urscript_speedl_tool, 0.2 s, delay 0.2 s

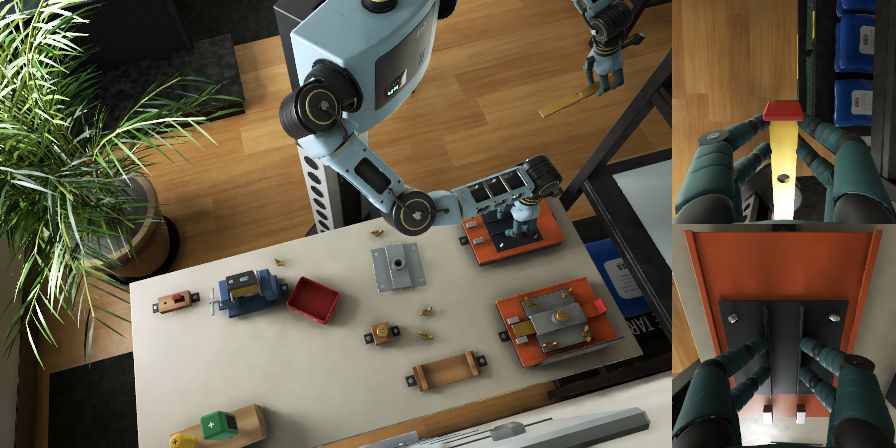R 376 1090 521, 0 100 -1, 25 -1 -97, 33, tips 19 -24 130, 19 25 131, -19 24 131, -19 -24 131. L 659 1016 896, 33 94 -1, 24 -9 -97, 24, tips 19 20 131, 19 -21 131, -19 -20 131, -19 20 131. Base. Camera 1138, -6 90 44, 100 7 0

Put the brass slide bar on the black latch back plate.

speedl(in_tool([-0.008, 0.005, -0.029, -0.02, 0.02, 0.02]), a=5) # right
rq_move(181) # right
set_thumb([0.000, -0.038, 0.007]) # right
set_index([0.000, 0.054, 0.014]) # right
set_middle([0.000, 0.060, 0.016]) # right
set_ring([0.000, -0.064, 0.017]) # right
speedl(in_tool([-0.113, 0.048, -0.055, -0.01, -0.02, -0.01]), a=5) # left
rq_move(233) # left
set_thumb([0.000, 0.000, 0.000]) # left
set_index([0.000, 0.000, 0.000]) # left
set_middle([0.000, 0.000, 0.000]) # left
set_ring([0.000, 0.000, 0.000]) # left
set_base([0.000, 0.000, 0.00])
